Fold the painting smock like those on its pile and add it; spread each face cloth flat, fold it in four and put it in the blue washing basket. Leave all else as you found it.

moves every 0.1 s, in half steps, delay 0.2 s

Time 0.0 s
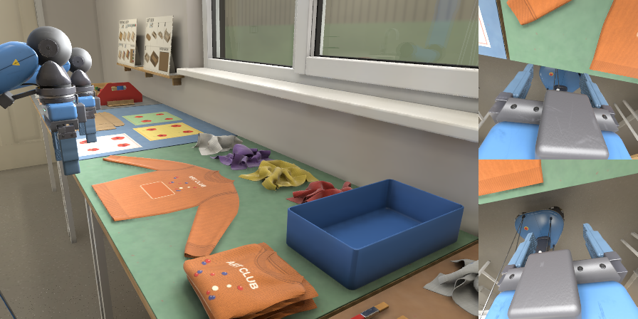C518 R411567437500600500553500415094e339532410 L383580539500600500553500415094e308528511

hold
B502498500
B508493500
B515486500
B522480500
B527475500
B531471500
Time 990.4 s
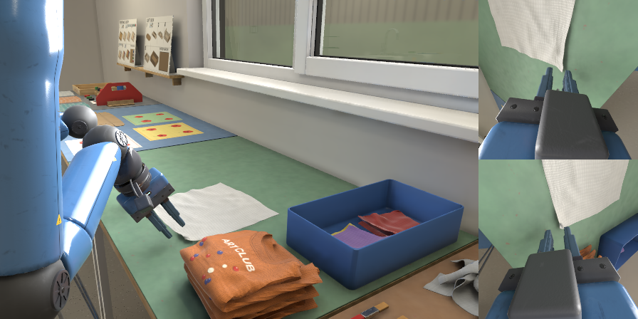C518 R465599430544586527573448545025e440565336 L435599478544586528427552455024e333554439

hold
hold
hold
L500500502
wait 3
R506496503497500504504 L508496503497500504505
R515492508495500507509 L517492509495498507509
R524490516494498509500 L524490516492498509500
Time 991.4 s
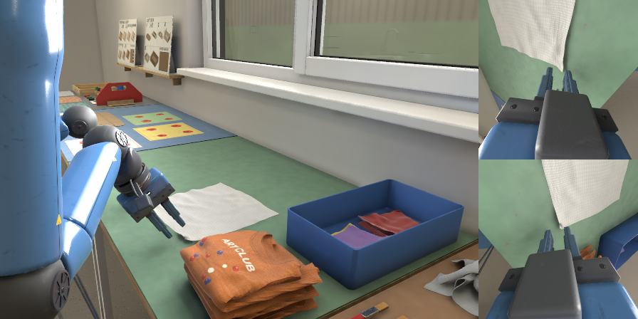C518 R465599430544585527573448545025e440565336 L435599479544586528427552455024e334554438

R529492519494498513500 L529492519492498511500
R533496520492498515500 L531496519492498515500
R537500522490498515500 L534500518489498516500
R541502525487496516500 L537502520487498518500
R545502525487496518500 L539502521487496518500
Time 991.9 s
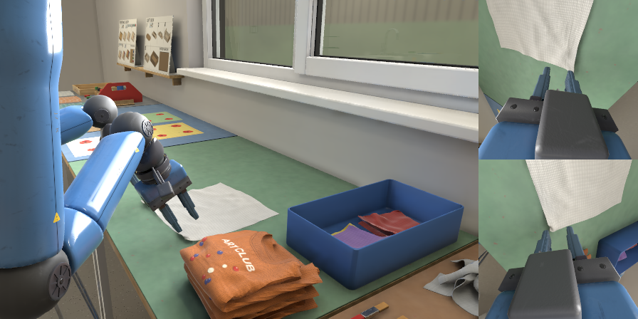C518 R472597434535591523577459549034e436568346 L442597483535591522423541451033e349562441

R545504525489498518500 L539502521489496518500
R543504525489498518500 L537504520489498518500
R543506525487498516500 L537508520489498516500
R543510525490498515500 L537510520490498515500
R541514525492498515500 L537514520490498515500
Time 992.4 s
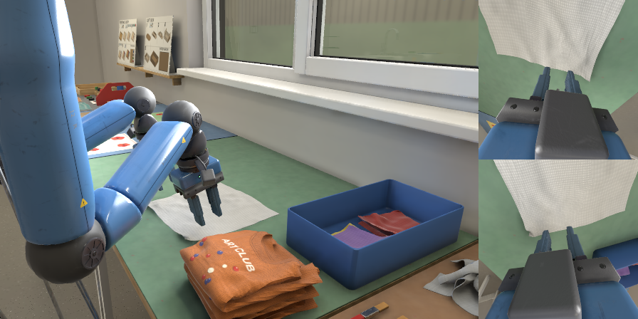C518 R484599441518598513581478555034e441569366 L453598488518598512419522445033e374569450

R539516522492498513500 L535516520490498513500
R532518517492498511500 L528518515492498511500
R522518514492500509500 L518518511494498509500
R511518506495500505500 L511518506495500507500
R504516503497500504500 L506516503497500506500
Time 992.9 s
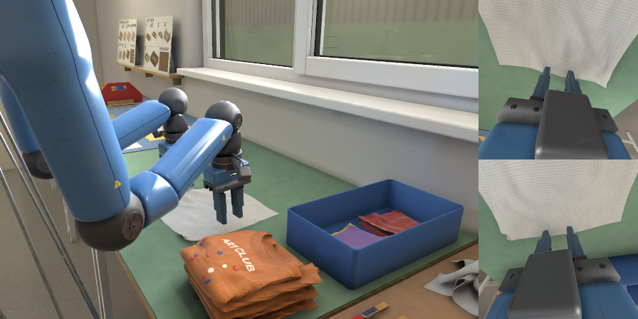C518 R495603447504600504581495558034e451567380 L462603493505600503419505442033e391569458

R502514500497500504500 L500514500
R502510500 L500510500498500502500
hold
hold
R498500500
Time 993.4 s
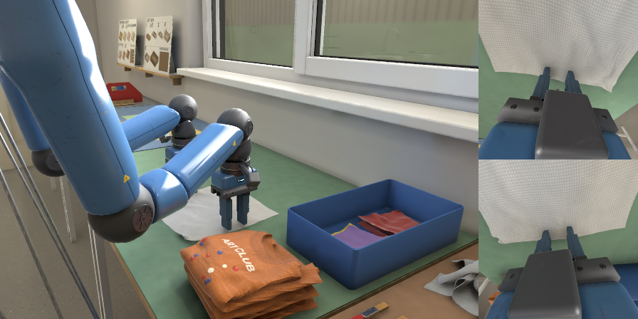C518 R497607448500600500581500558034e454566383 L464607494500600500419499442033e395568460

hold
hold
hold
hold
R500502500 L500502500
hold
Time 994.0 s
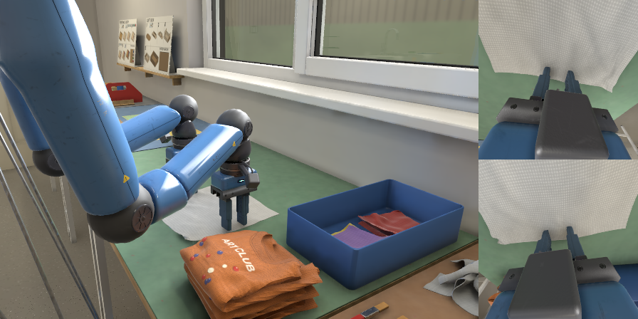C518 R496607448500600500581500558034e453566383 L464607494500600499419499442033e395568460

L500502500
R500500500500500500494 L500502500500500500494
R500502500 L500502500
R500502500
R500502500 L500502500
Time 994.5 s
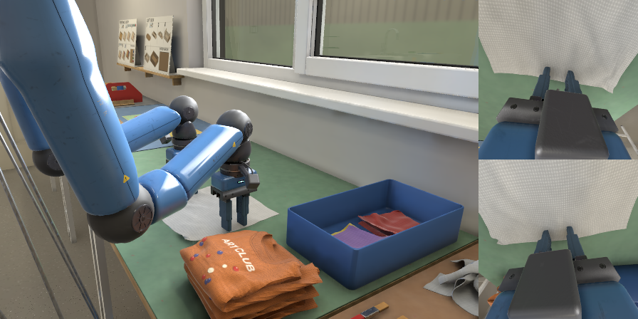C518 R497608448500600500581500558034e453566383 L464608494500600499419499442033e395568460

hold
R500502500 L500502500
R500504500500500500494 L500502500500500500495
hold
hold
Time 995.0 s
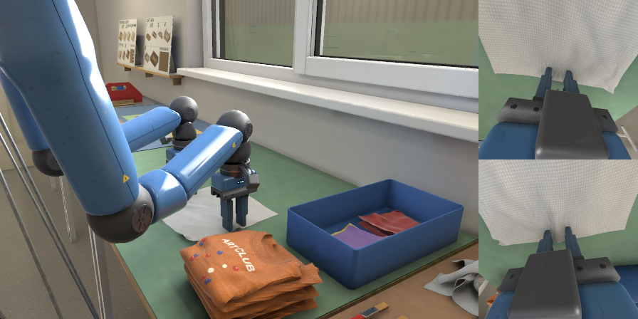C518 R497608449500600500581500558022e453566383 L464608494500600500419499442022e395568460

L500504500
R500502500500500502494 L500502500500500500494
hold
R500504500 L500504500
hold
R500504500500500500495 L500502500500500500494
hold
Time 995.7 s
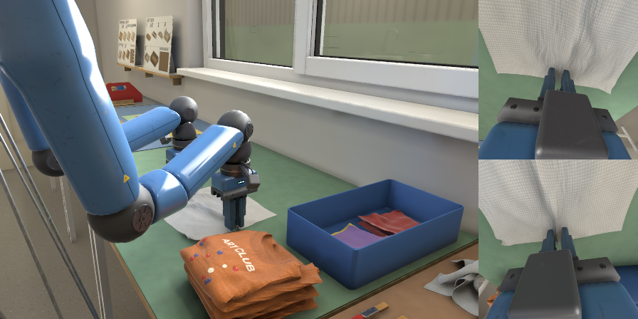C518 R497608449499600500581500558016e454566383 L464608494500600500419500442016e395568460

L500504500
hold
R500502498500500500497 L500504500500500500497
L500502500
R500504500
L500504500
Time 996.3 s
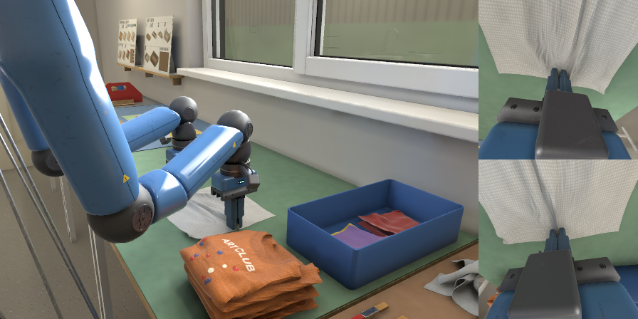C518 R497608448500600500581500558006e453566383 L464608494500600500419500442006e395568460

R500504500500500500495 L500504500500500500495
hold
hold
hold
hold
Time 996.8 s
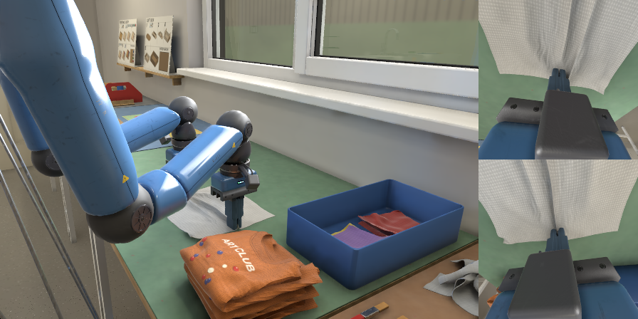C518 R496608448500600500581500558003e453566383 L464608494500600500419500442002e394568460

R500502500
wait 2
R500498500500500498500 L500498500
R500492500503500496500 L500492502503500496500
R500482498505500493500 L500482502505500493500
R500474498506502491500 L500474502506502491500
R498472498506502489500 L500470500508502489500
R498470498506500489500 L500470502508502489500
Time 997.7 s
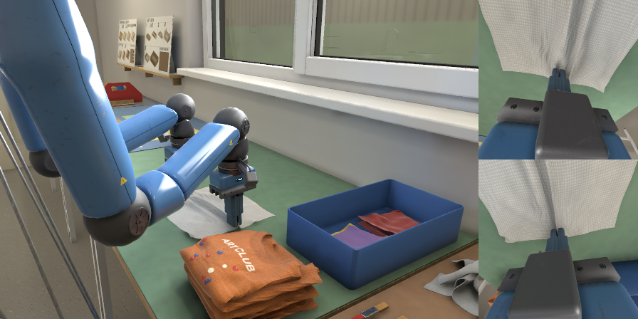C518 R497605448504600503582495558003e452566382 L464605495504600502419504442002e393568459

R500470498508500489500 L500470502508502489500
R500470500508502489500 L498470502508500489500
R496468499508502489500 L498468500508500489500
R496466497508502489500 L498466500508502489500
R494464497508502489500 L496464499508502489500
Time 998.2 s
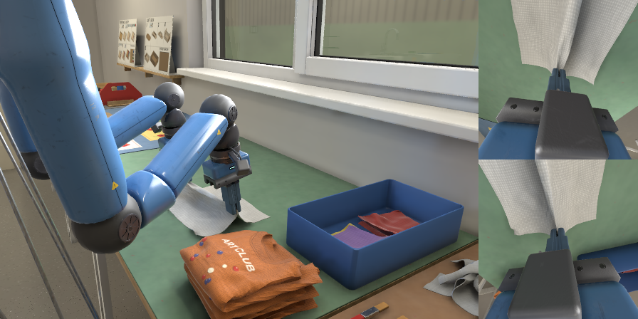C518 R496597448514599510581483556003e449567379 L464597495514599509419517444002e389569457

R494464497506502489500 L496464499508502489500
R496466497506502489500 L498466498508502489500
R494468497508500487500 L498468498508502489500
R495468495508502487500 L496468499508502487500
R493466495508502487500 L496468499508502487500
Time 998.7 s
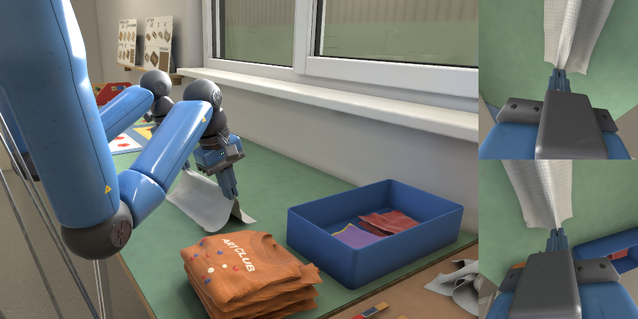C518 R495587447525595516580470553003e447568376 L463587494525595516421530447002e385569455

R491466494508502487500 L496468497508502487500
R491468494508502487500 L494468497508502487500
R491470494508502487500 L494468497508502487500
R493474493508504489500 L496472497508502489500
R495480495505502493500 L496480497505502493500
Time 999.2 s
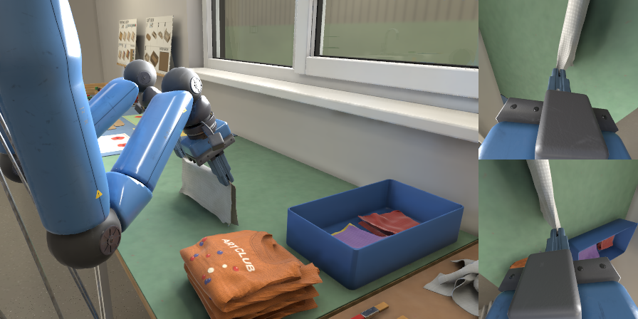C518 R492578446537590523576456549003e444569371 L462578494537590523424543451002e380569453

R496488497503500494500 L498488500505502495500
R498494500
L500498500
hold
hold
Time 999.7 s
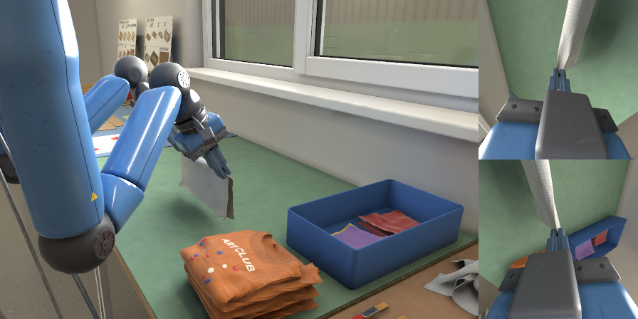C518 R491574445542587526574451546003e442569369 L461574493542587526426549455002e377569451

hold
hold
hold
hold
hold
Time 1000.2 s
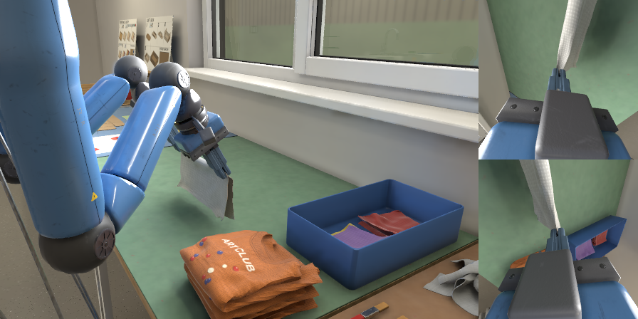C518 R491574445542587526574451546003e442569369 L461574493542587526426549455002e377569451

hold
hold
hold
hold
hold
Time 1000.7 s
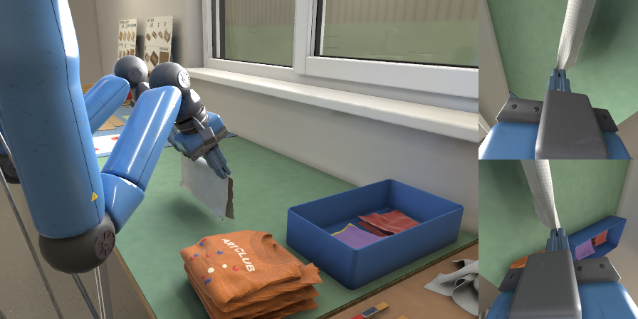C518 R491574445542587526574451546003e442569369 L461574493542587526426549454002e377569451

hold
hold
hold
hold
hold
hold
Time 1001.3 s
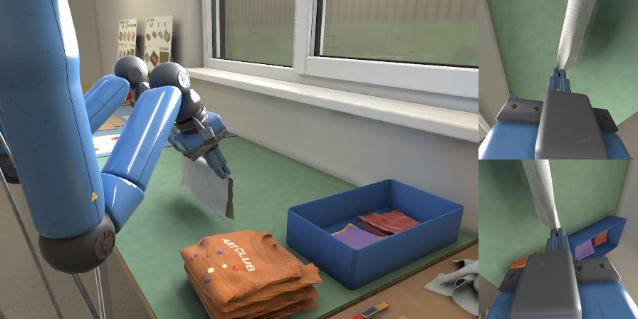C518 R491574445542587526574451546003e442569369 L461574493542587526426549454002e377569451

R502508500498502502500 L502510502498500502500
R504518501497502504500 L504518503497500504500
R508524503497500506500 L506524503497498508500
R509526506495500507500 L507528505494498509500
R513522508495500507500 L513524508495500507500
R517516509495500507500 L516516511495500507500
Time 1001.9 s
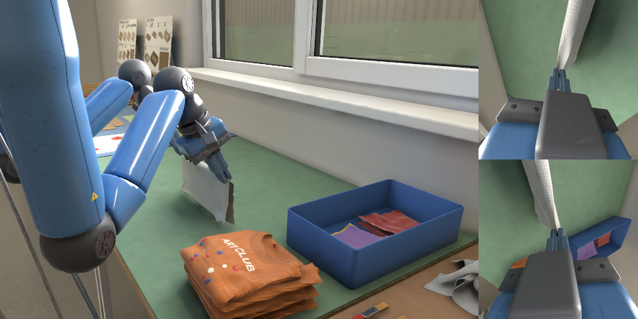C518 R492578446539589524575454547003e442569369 L462578494539589524425546453002e378569452

R520514511495500507500 L520512513497500508500
R524512514497500508500 L524512516497500508500
R526512514497500508500 L526512516495500507500
R526512516495500507500 L526512516495500507500
R524514516495500507500 L524514514497500508500
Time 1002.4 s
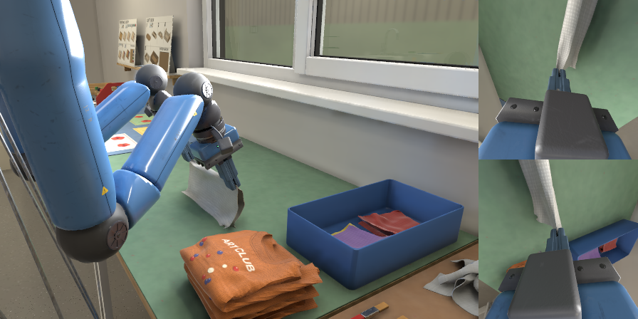C518 R497583449533592520579462549003e446568375 L467583497532593520422538451002e386569456

R522516514495500507500 L522516514497500508500
R522518512495500507500 L520518513495500507500
R522520512497500508500 L520520513495500507500
R522522514497500508500 L522520514497500508500
R522522514495502507500 L522522514497500508500
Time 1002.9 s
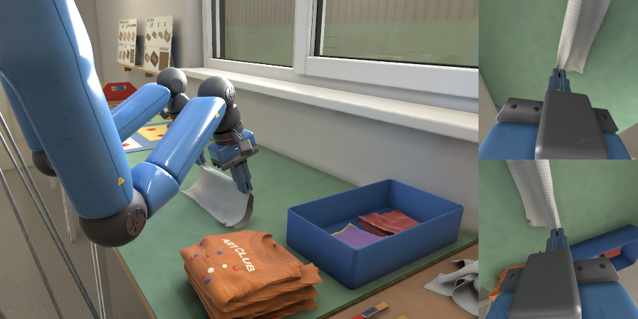C518 R504587453526595515581470550003e452566382 L474587501525596515419530449002e395568460

R522522514495502507500 L522522514495500507500
R522522514495500507500 L522522514495500507500
R522522514494500509500 L522522514494500509500
R524522514494500511500 L524524516494500511500
R526524514492500511500 L526524516494500511500
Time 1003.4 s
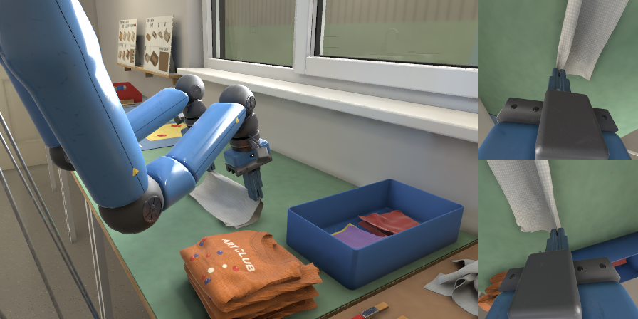C518 R509593456519597511583478551003e457564388 L479593505519598511417522448002e403566465

R526524514492500511500 L526524516494500511500
R524522514494500511500 L524520516492500511500
R522518514494500511500 L522518514492500511500
R522514514492500511500 L522514514494500511500
R522512514494500509500 L522512514494500509500
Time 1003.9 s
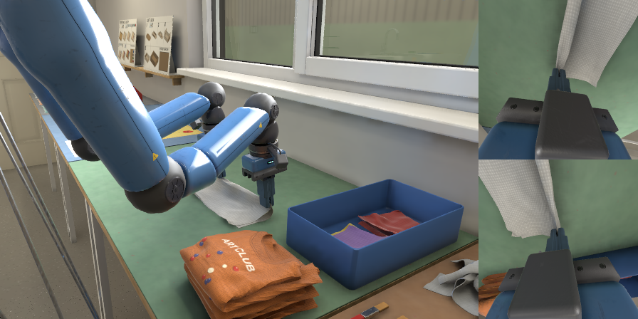C518 R517601461508600504585491552003e465559396 L487601509507600504415508447002e414562471

R520510511494500509500 L520510513494500509500
R520508511494500509500 L518510513494500509500
R516506511497500506500 L515506510497500508500
R511504506497500504500 L511504506
L506500503500500502500
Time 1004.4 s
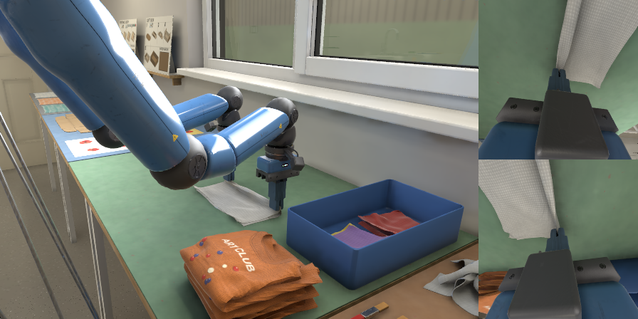C518 R523604465498600498585503552003e474551404 L493604513498600498415497447002e425555477

hold
L498498500
hold
R500500500
hold
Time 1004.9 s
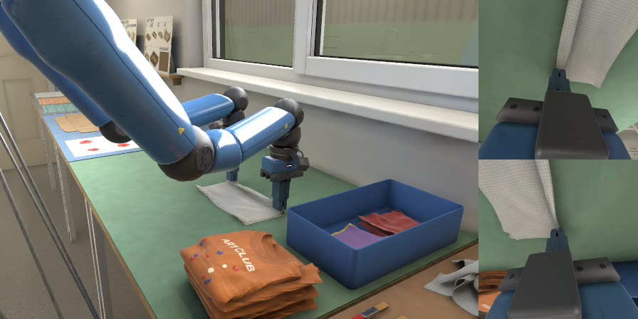C518 R524605465496600497585505552003e476550406 L495605514495600497415495447002e427554478

R500500500500500500510 L502500500500500500510
R502498500500500500507 L502498502500500500508
R504496503500500500516 L504496503500502500517
R507496505 L505496505500502498500
R507496505500500500516 L507496505500500498523
R507494505 L508494503502500498500
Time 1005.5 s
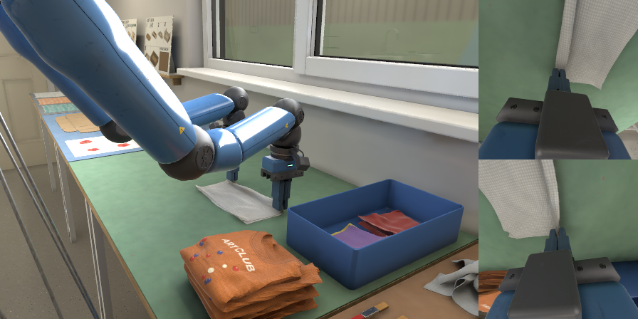C518 R525605466496600497585505552013e476549406 L495605514496600497415495448005e428553478

R507490505502500498500 L508490503502500498500
R508486503503504496500 L505486505503500496500
R506480503503510494500 L505480507503500494500
R506476503503514492500 L503476507503500492500
R504476503503516494500 L501474506505500493500
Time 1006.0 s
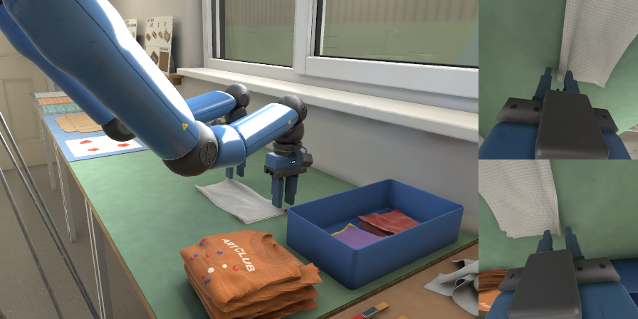C518 R527603467497600498586503551029e477548407 L497602516498600499415498448028e428553479

R502478502503518494500 L499476506505500493500
R500482502503520496504 L499478506503500492500
R497486504502522498500 L495480507503500494500
R493490505502524498508 L489480506505500495500
R487492506502524498500 L485482506505500493500
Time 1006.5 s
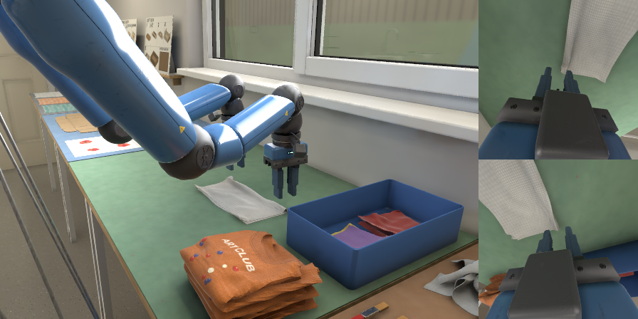C518 R528597468503600501593497537029e476549406 L497596518505600503415506448028e426554478

R483492507502526498505 L481482507505500493503
R478494511502526498500 L477482506503500492500
R476494512502528498504 L473484506503500492500
R475494514502530500500 L473486506505500495500
R475496514504530501505 L471488505505500495500
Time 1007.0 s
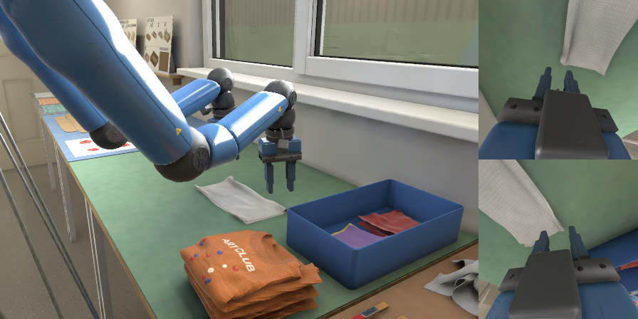C518 R524594470505600503599495513042e473550406 L493591519512599507416514448031e421557477

R475498514504528501500 L469490505503500494500
R476500512502530500504 L471492505503500494500
R474500512502530500500 L471494503503500494500
R471502514502532502504 L469496503503500494500
R471504514502534502500 L465498501503500496500
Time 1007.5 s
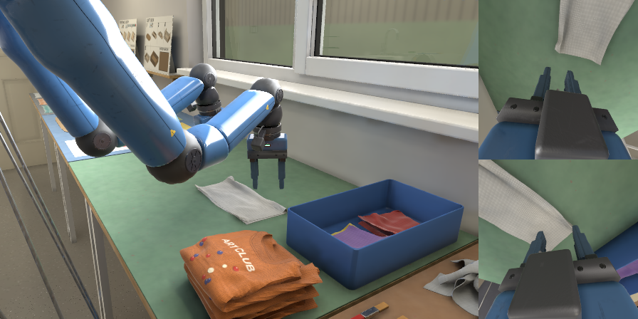C518 R518594474506600504599495484055e470551407 L485588521517598511417520449031e413561474

R469504513502534502504 L462500498503500496500
R469506513502534502500 L458500499503500496500
R469508515502534502504 L452500496503500496500
R471508514500534502500 L450500494503500496500
R474508512500532502505 L450500494503500496500
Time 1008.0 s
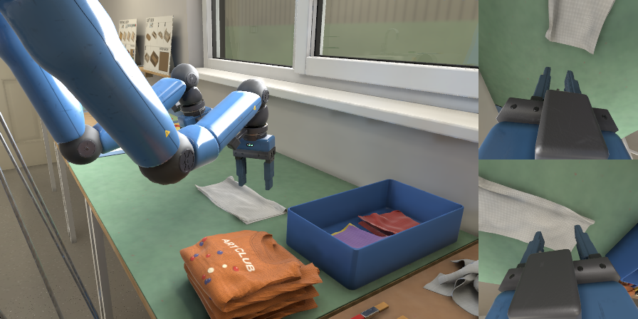C518 R509595478505600503588497453063e467552408 L475587521522597513418526449031e404565470

R476510512502528502500 L452500494503500496500
R480512511502526502500 L458500495
R482512509500526502500 L464500496502500498500
R484512510499526504500 L470500495
R487516508499524504500 L480500497
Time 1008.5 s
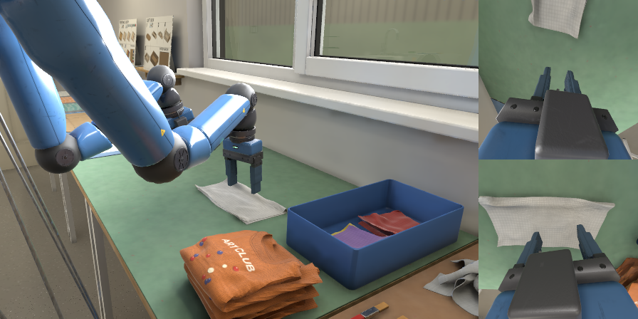C518 R502598481504600503571499430072e464552410 L462587520525595515419530450031e394568464

R489518506499520504500 L488500498
R489516504499516504500
R491516503499510504500
R495520503498506502500
R498518502
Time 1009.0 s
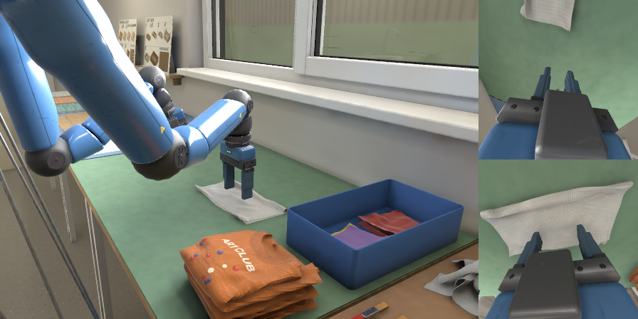C518 R499602483501600501556500417072e463551411 L457587519526595516419531450031e390568461

R498514502
R498508502
R500502500
hold
hold
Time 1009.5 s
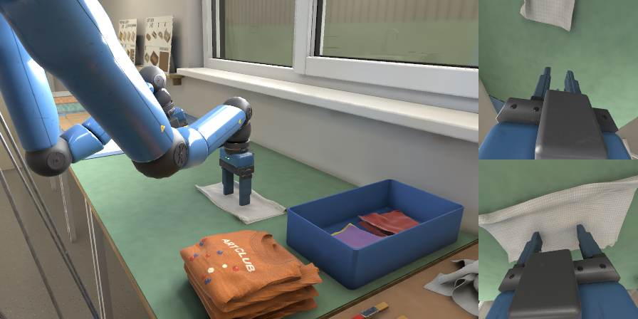C518 R498607484500600500552500415072e463551412 L457587519526595516419530450031e390568461

hold
R498500502500502502500
R497500504
R497500504
hold
R498500502
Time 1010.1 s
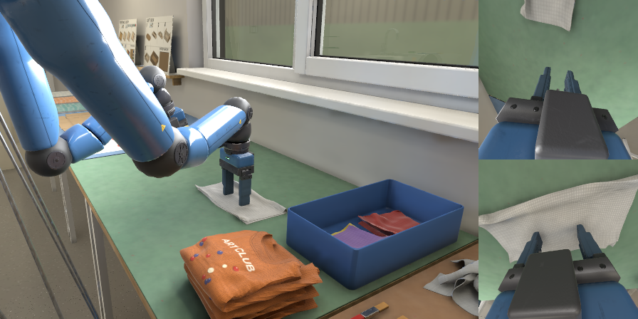C518 R498607484499600500551500414072e463550412 L457587519526595516419530450031e390568461

hold
hold
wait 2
R500504498
hold
R500504500
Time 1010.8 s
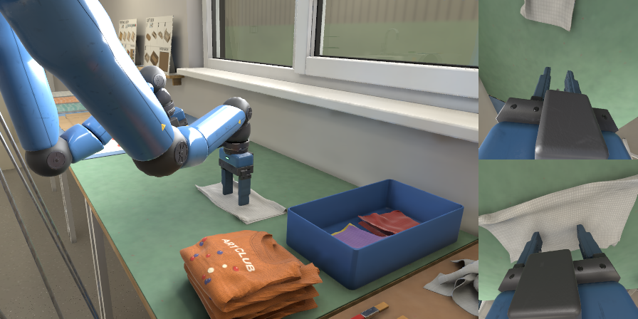C518 R497607485499600500551500414072e463550413 L457587519526595516419530450031e390568461

R500504500500500500490
R500504500500500500490
R500504500502500500490
hold
R500506500500500500500
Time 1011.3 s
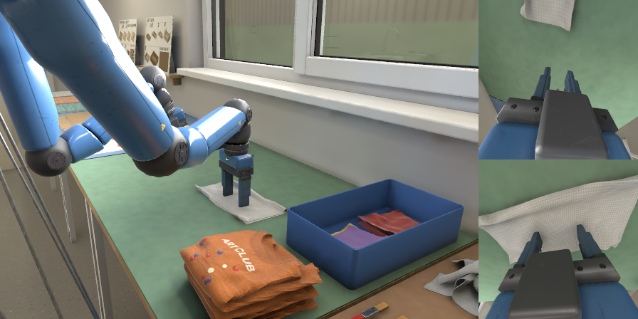C518 R497608485499600500551500414072e463550413 L457587519526595516419530450031e390568461

hold
R498508500
hold
R498506500500500500493
hold
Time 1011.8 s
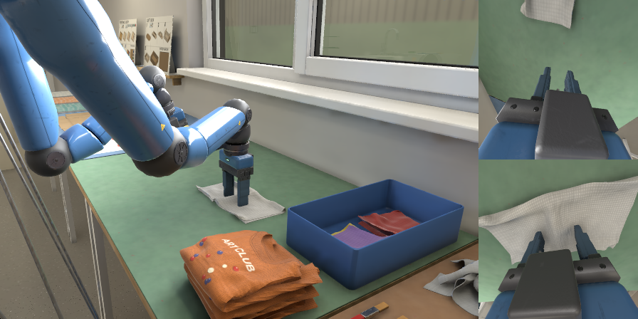C518 R497608485500600500551500414062e463550412 L457587519526595516419530450031e390568461

hold
hold
R500508498500500502492
hold
hold
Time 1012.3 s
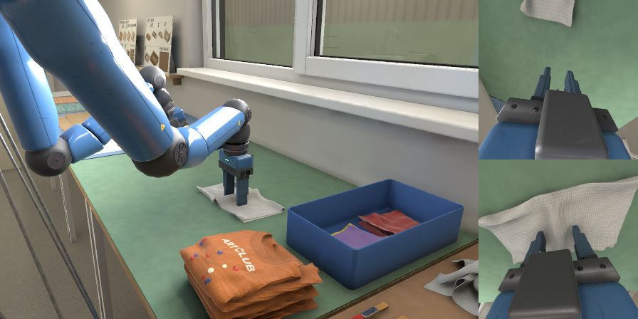C518 R497608485500600500551500414049e463550412 L457587519526595516419530450031e390568461

R500506500500500500500
R500506500500500500491
hold
R498506498
hold
R498508498500500500492
hold
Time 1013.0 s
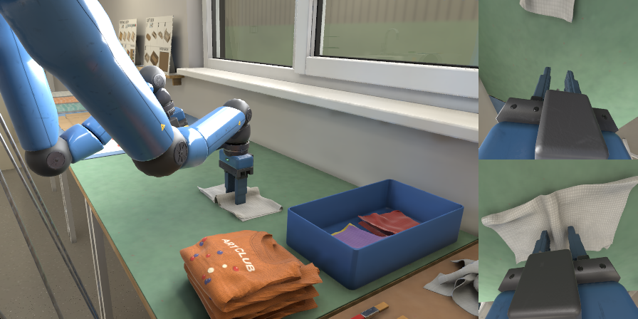C518 R497608485500600500551500414038e463550412 L457587519526595516419530450031e390568461

R498506498
hold
R500506498500500502492
hold
hold
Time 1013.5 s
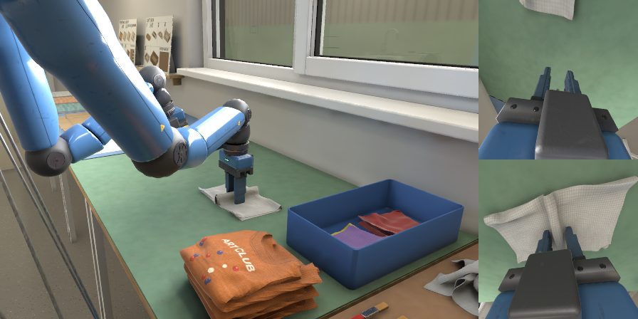C518 R497608485500600501551501414024e463550412 L457587519526595516419530450031e390568461

hold
R500506500500500500492
hold
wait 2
R498506500498500500494
hold
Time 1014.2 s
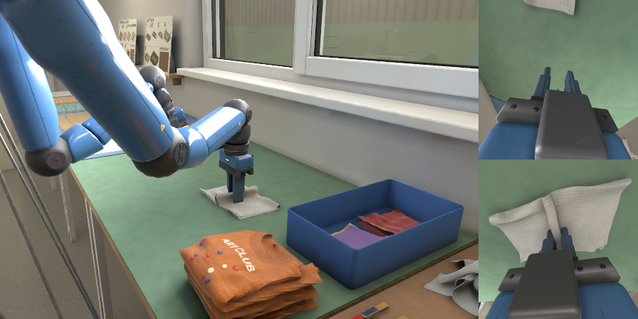C518 R497608485500600501551501414015e463550412 L457587519526595516419530450031e390568461

hold
hold
R500506498500500500494
R500506498500500500494
R500506498500500502495
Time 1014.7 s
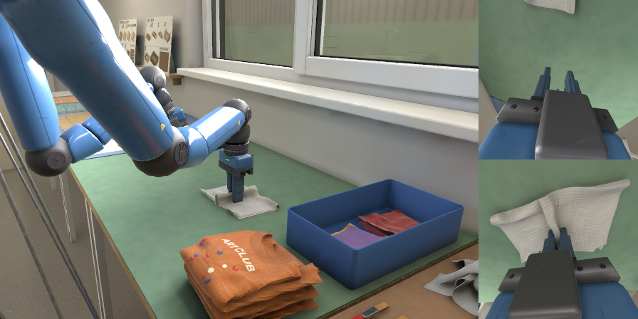C518 R497608485500600500551500414011e463550413 L457587519526595516419530450031e390568461

R500506498500500502495
R498506498500500500495
hold
hold
hold
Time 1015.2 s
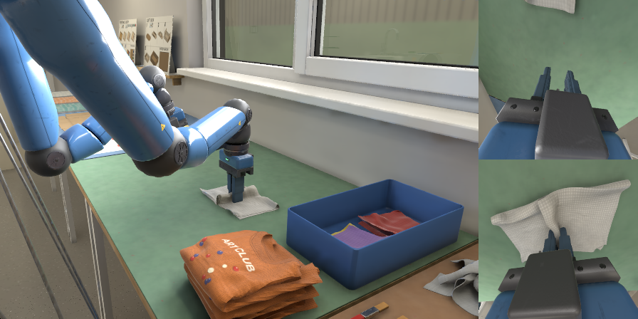C518 R497608485500600501551501414010e463550412 L457587519526595516419530450031e390568461

R500498500
R500496500500498500500
R500488500500498498500
R500478500501498496500
R500470500
R502470500501500496500
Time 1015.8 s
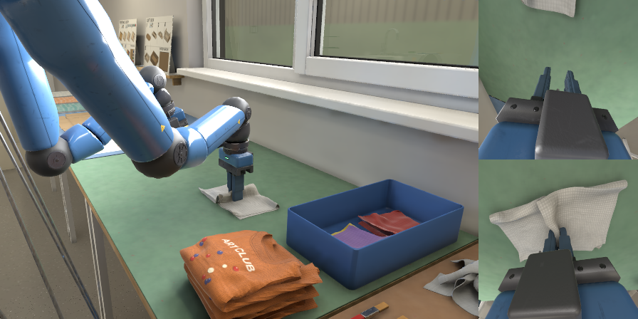C518 R497606485501600501552500415010e463551412 L457587519526595516419530450031e390569461

R504470501503500494500
R504470501503500494500
R504468501503500492500
R506466501506500491500
R506468501505500493500
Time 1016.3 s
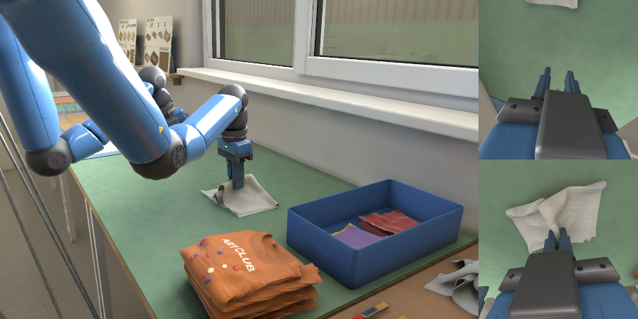C518 R498598485505600503553500415010e462551412 L457587519526595516419530450031e390568461

R506468503505500493500
R510466504505500493500
R514466502503500492500
R516466503503500492500
R518466501505500493500
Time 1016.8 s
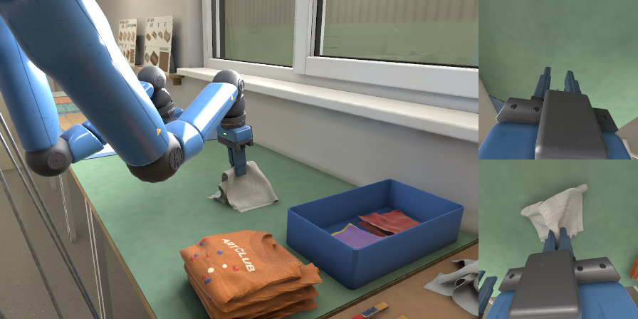C518 R500588486513599508553500415010e461552411 L457587519526595516419530450031e390568461

R522468500505500493500
R524470500503500492500
R526476502
R530484503502500498500
R534490501
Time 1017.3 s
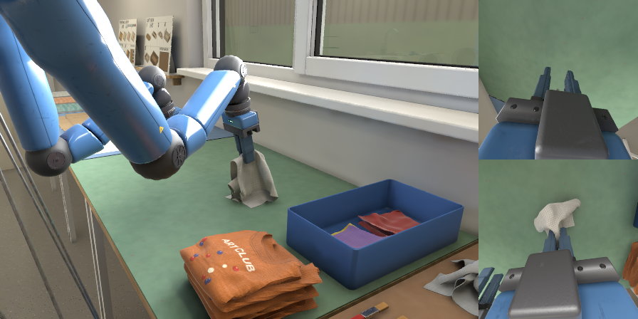C518 R506580486519597512553500415010e462551411 L457587519526595516419530450031e390568461

R540494500
R549496500
R555496499
R559496497
R563496498500500502500
